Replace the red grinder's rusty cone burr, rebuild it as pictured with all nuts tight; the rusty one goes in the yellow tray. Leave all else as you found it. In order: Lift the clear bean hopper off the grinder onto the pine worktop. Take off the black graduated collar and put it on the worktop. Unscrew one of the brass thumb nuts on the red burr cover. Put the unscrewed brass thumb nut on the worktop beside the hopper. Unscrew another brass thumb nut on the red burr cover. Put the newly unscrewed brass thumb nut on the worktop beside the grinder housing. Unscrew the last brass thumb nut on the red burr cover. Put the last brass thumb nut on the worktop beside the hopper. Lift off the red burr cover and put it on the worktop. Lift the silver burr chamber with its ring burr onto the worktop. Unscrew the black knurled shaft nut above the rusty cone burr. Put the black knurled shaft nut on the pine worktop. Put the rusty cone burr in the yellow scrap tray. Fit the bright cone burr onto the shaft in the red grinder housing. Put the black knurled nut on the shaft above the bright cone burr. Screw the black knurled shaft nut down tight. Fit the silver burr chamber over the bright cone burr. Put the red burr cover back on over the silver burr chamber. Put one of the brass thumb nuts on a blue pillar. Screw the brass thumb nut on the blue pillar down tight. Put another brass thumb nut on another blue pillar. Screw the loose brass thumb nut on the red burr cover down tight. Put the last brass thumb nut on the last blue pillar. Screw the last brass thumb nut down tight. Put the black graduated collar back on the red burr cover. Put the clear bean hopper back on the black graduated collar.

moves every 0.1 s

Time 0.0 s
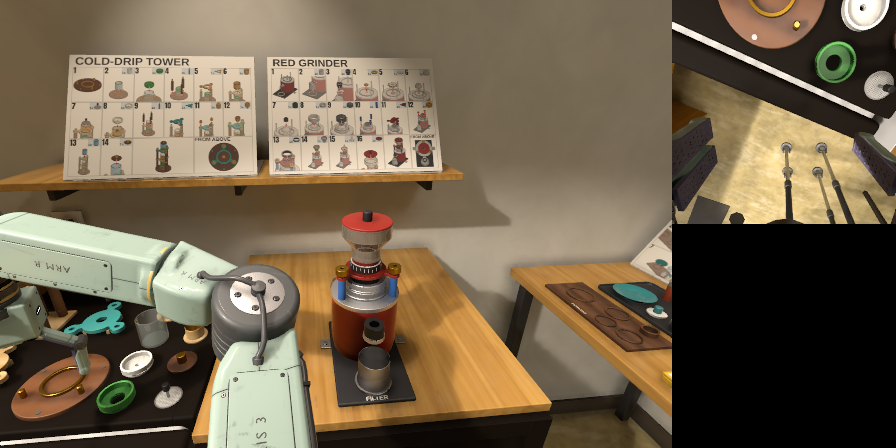C522 R388598337500600500588500548120e475560327 E471522

hold
R505497499
R512492497501500501500
R524485494502499501500
R536477491503498501500
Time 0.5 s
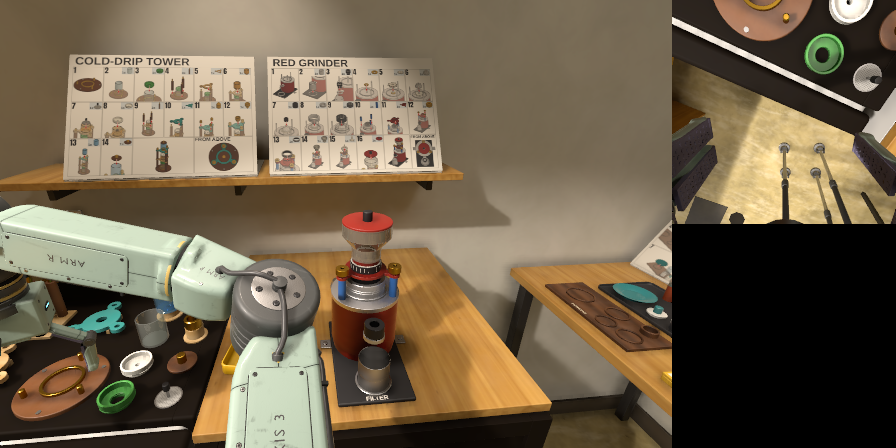C522 R394595335499600502587500548120e481558327 E471522

R544472488503498502500
R547471487503498502500
R547471488503499502500
R546471488503499501500
R547470488503498501500
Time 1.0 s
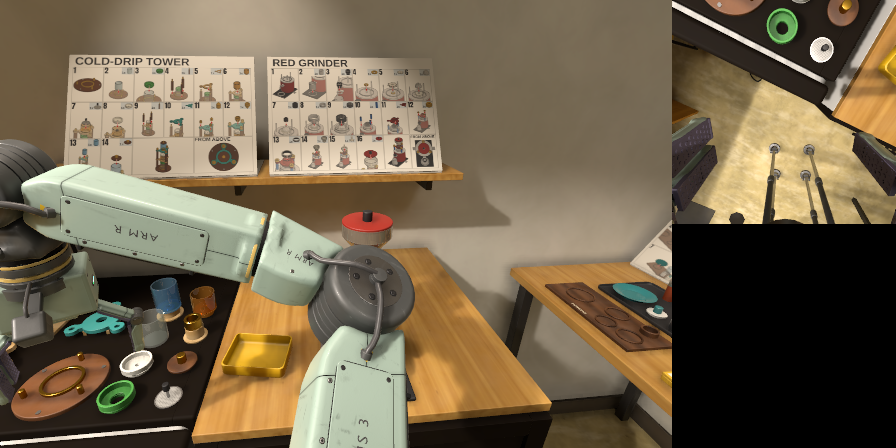C522 R420578328494599509586500551120e505552324 E471522

R547470488503498501500
R547471488503498502500e541491483
R547471487503498502500e545484475
R547470487503498501500e543486473
R546471488503499501500e538491475
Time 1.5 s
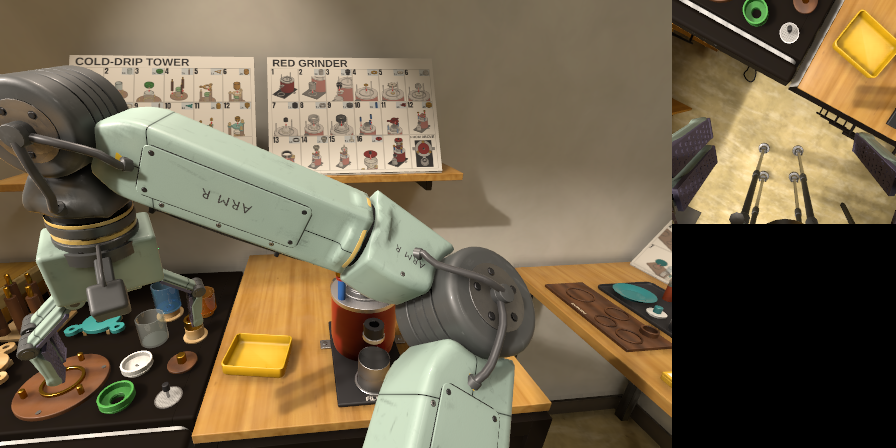C522 R442564322490598515584500554120e528547313 E471522

R538476490502499501500e533490474
R528482493501499501500e526491477
R515491496e513495487
R505497499
hold
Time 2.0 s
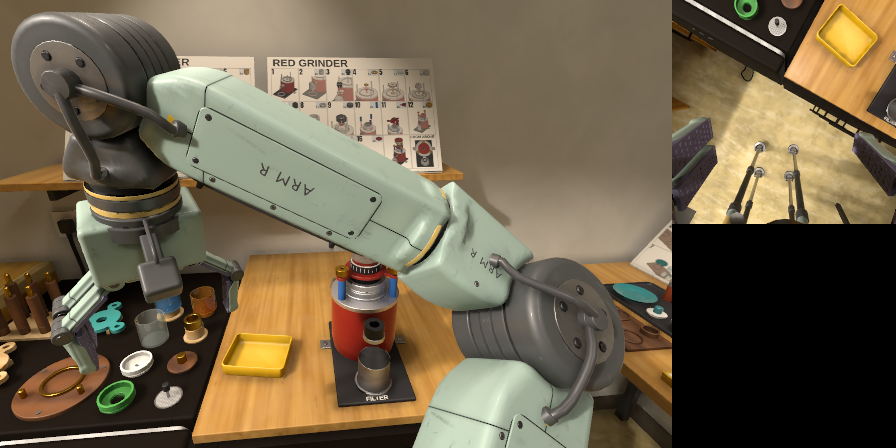C522 R454557319488598517583500555120e539544304 E471522

hold
hold
B502500496
B506500485
B511500471
B516499457
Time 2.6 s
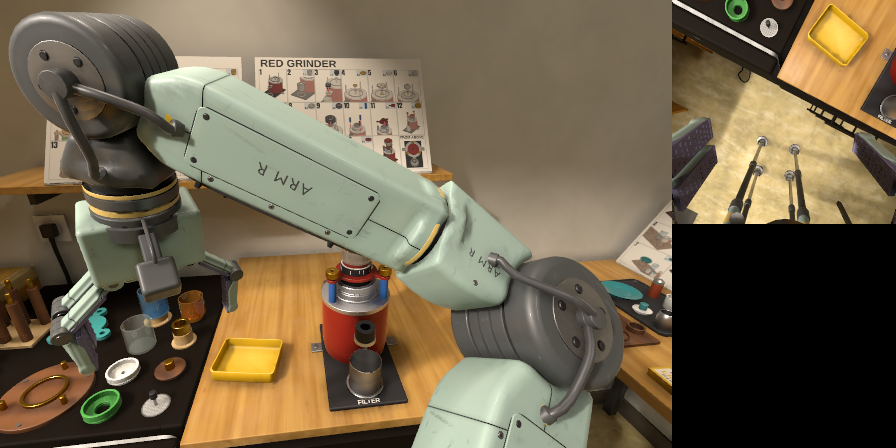C522 R454557319489598517583500555120e539544304 E471522

B521499446
B525499436
B526499431
B528498427
B527498429
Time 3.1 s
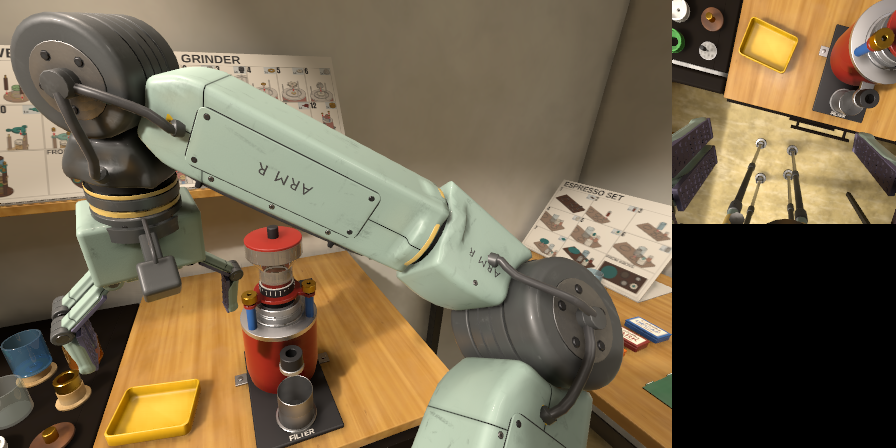C522 R454557319489598517583500555120e541544305 E471522

B526499432
B522499440
R500499499 B519499449
B514499463
B509500477
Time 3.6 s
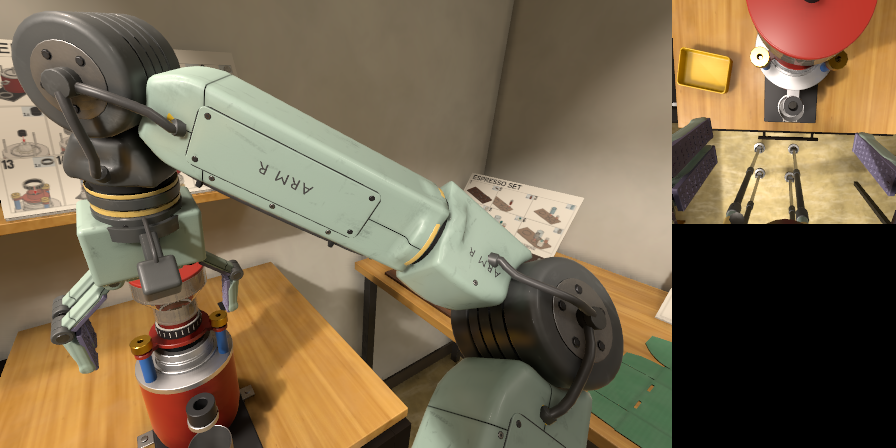C522 R454557319488598517583500555120e539544304 E471522

hold
hold
hold
hold
hold
E503501
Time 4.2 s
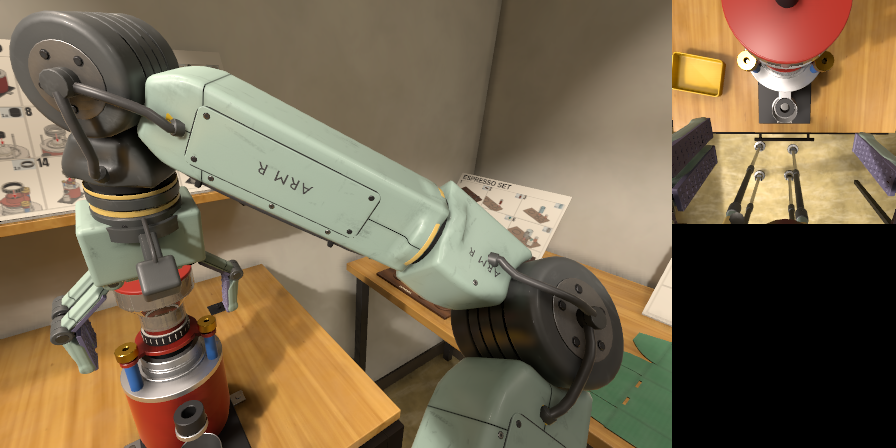C522 R454557319488598517583500555120e539544304 E471522

E521510
E551523
E580537
E596544
E590541
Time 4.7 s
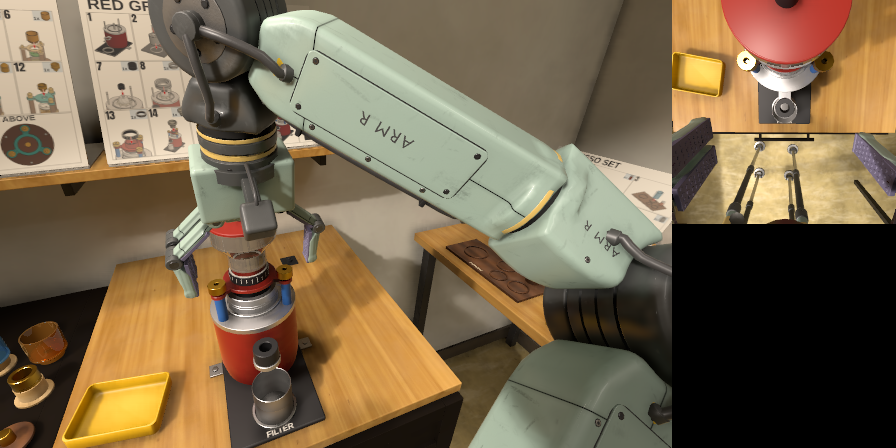C529 R481554327494598520595500531120e558541291 E486529

E563529
hold
hold
hold
hold
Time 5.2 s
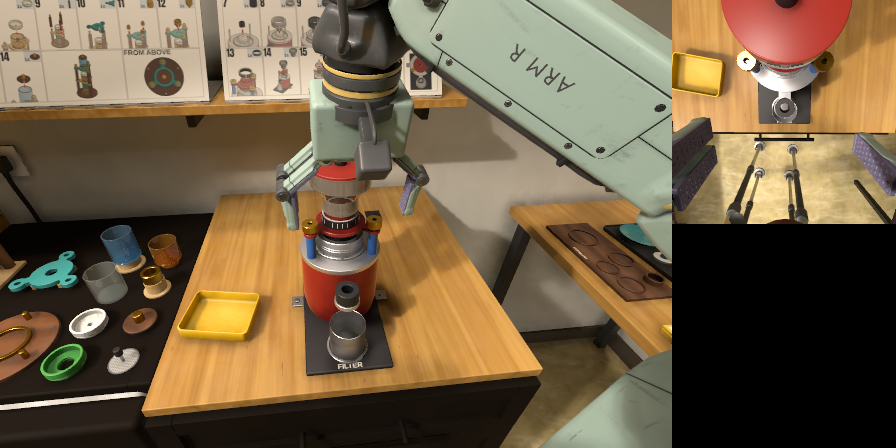C535 R503551330498598521600500510120e570538277 E499535

hold
hold
R499500509500500500492
R498501519
R497503531
R497503539
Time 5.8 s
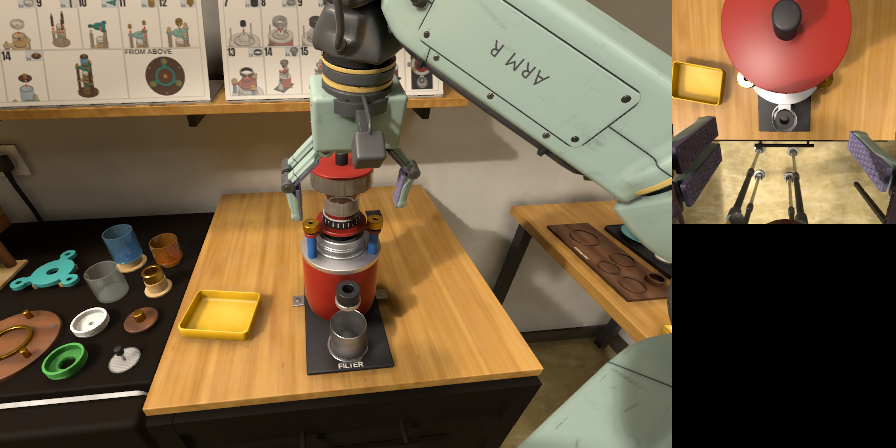C535 R502552337498598520600500510112e568538282 E499535

R496503543
R496504543
R497503535
R498502525
R499501513
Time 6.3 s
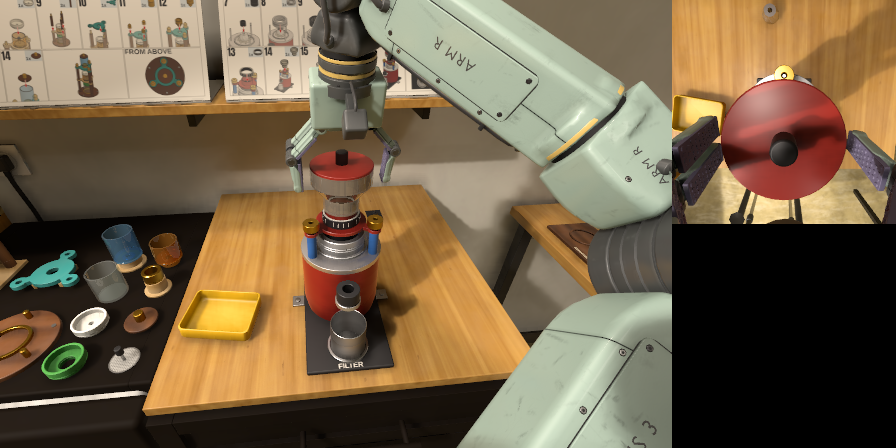C535 R501553356498598520600500510112e561538293 E499535

hold
hold
R500499499501500500475
hold
R500500500
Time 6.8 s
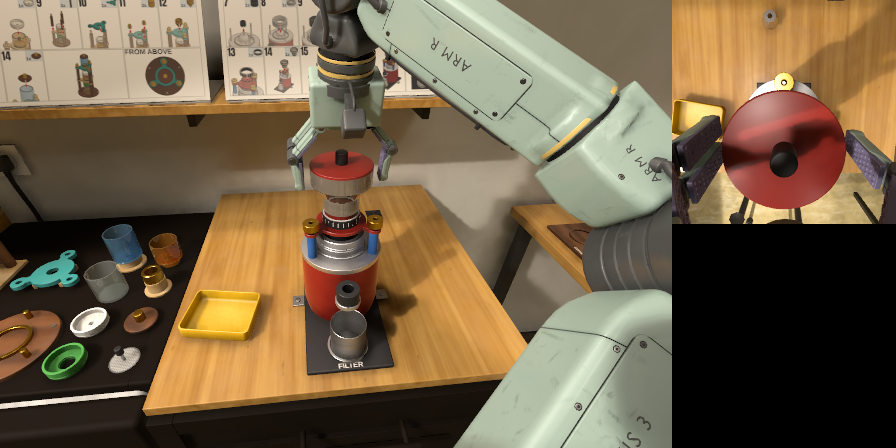C535 R501553357498598521600500510105e561538293 E499535

hold
hold
hold
hold
R500500500500500500494
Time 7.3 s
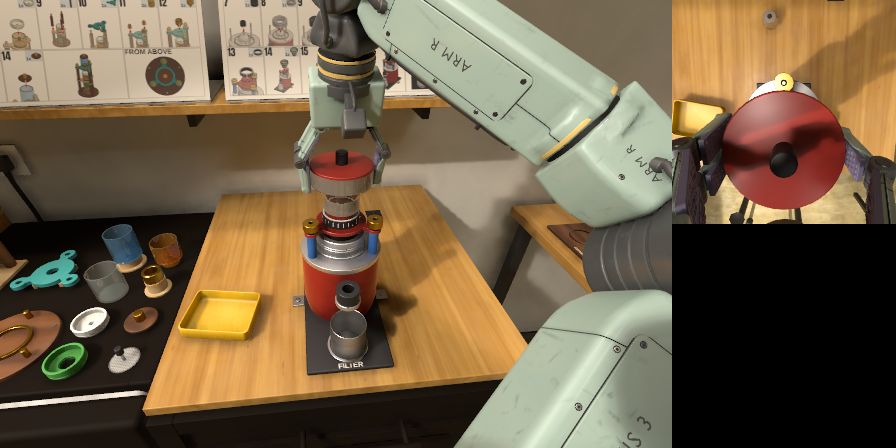C535 R501553357498598521600500510091e561538293 E499535

hold
hold
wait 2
R500495500e498495498
R500490500e496492498
R500486500
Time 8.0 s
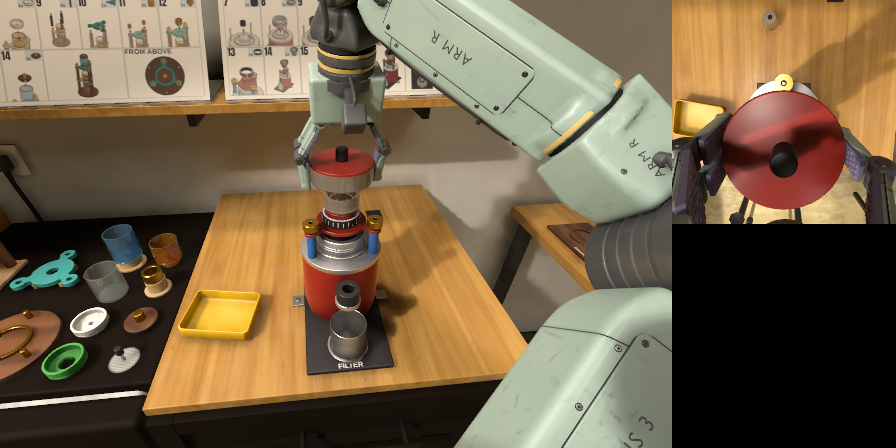C535 R501551357498598521600500510091e561536292 E499535

R500487500
R500492500
hold
hold
hold
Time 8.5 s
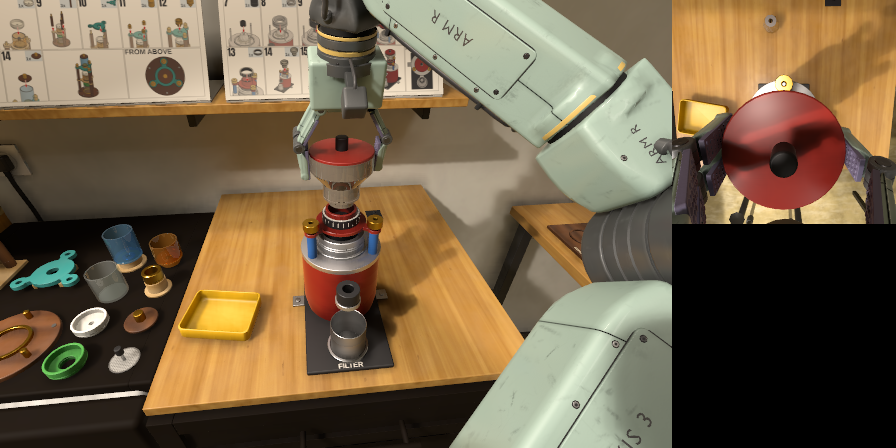C535 R501548357498598521600500510091e559535292 E499535

R509500500500501500500
R519500500500502500500
R533499500500503500500
R545499501500504500500
R552501501499505500500
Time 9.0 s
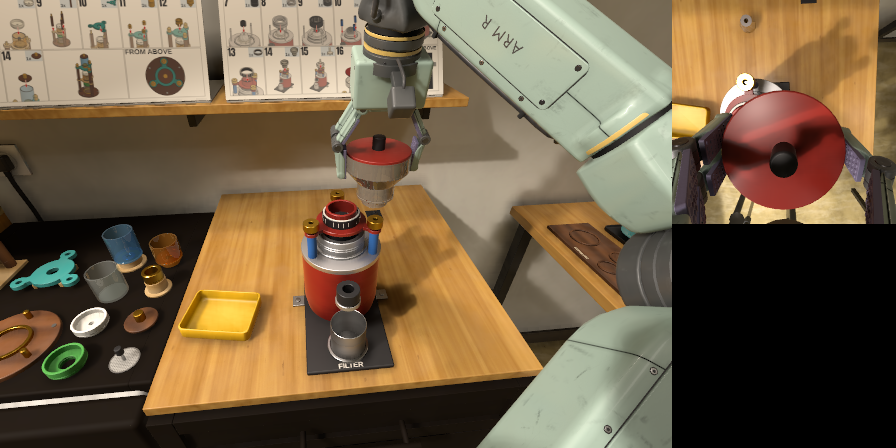C535 R516548357499598521600500505091e564538288 E499535

R554503501499506500500
R553507501500506500500
R551512500500507499500
R548521500500507499500
R543528501500507499500e515509475
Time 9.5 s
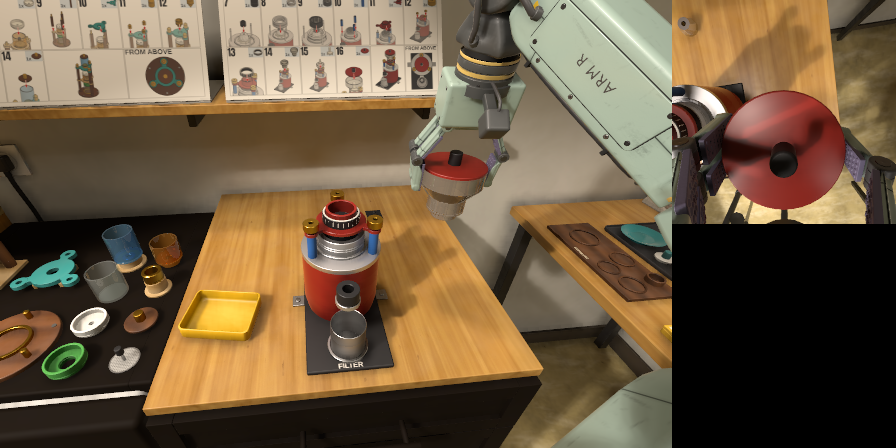C535 R541554358501598520600500494091e574545278 E499535

R536536501500507500500e514507472
R529542500500507500500e514514477
R522548500500506500500
R514550500500506500500
R507551500500506500500
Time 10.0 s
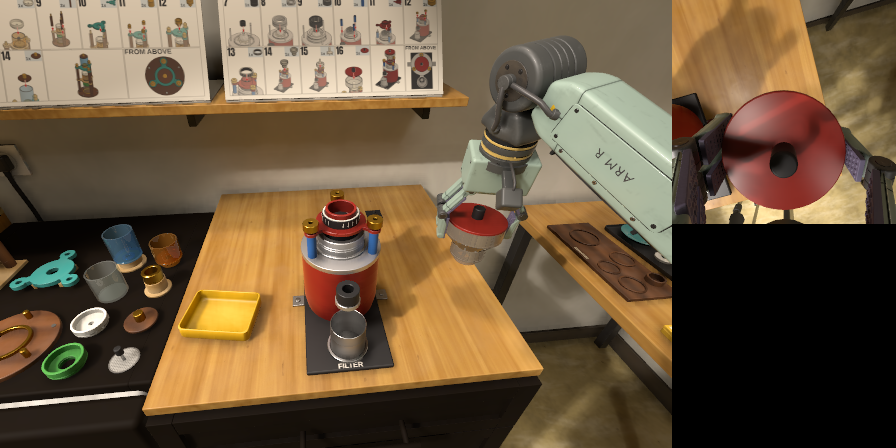C535 R556580358504598520598500481091e581554268 E499535

R503551499500505500500
R501547500500504500500
R500540500500503500500
R499529500
R499517499
